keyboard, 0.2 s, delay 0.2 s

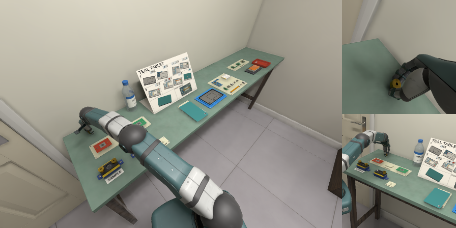R -509 677 532, -1 100 1, -81 -1 59, 20, tips 15 29 125, 24 64 126, 6 63 126. Base. Camera 693, 0 70 71, 100 0 0

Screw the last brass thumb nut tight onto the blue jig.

> x16
